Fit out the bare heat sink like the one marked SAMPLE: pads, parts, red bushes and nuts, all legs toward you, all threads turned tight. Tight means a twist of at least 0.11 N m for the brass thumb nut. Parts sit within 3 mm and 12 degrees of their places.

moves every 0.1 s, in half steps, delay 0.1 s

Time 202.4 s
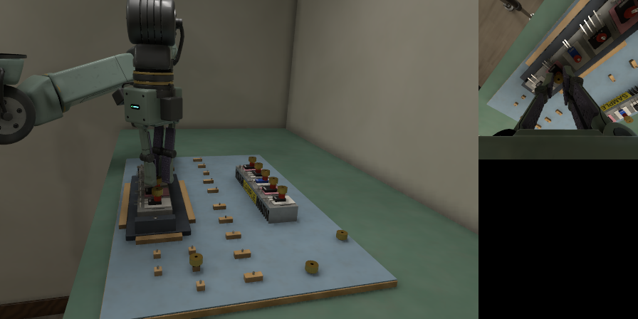C517 R466551385500600500557500582016e444508470

R500502500498566501500
hold
hold
hold
R500502500500500500510
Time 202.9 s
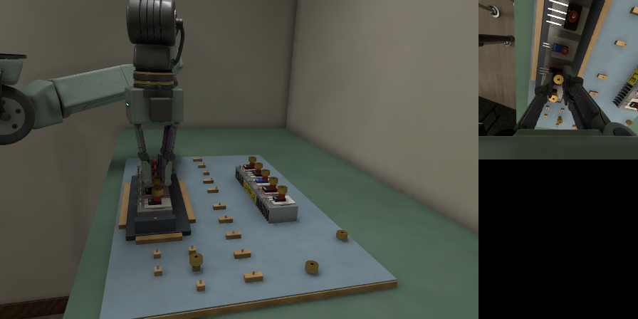C517 R466551385500600500589500546016e447515470

R503502500500494500507
R503502500500456500500
R500500500500414500500
R500500500500392500500
R500500500500390500500e471440503
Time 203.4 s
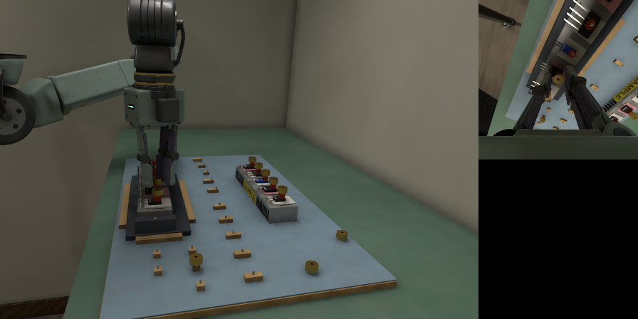C517 R466551385500600500563500578023e445511470

R500498500500390500500
R500498500500390500500
R500500500500392500500e486474499
R500500500500390500500e494490499
R500500500500390500500e498500501
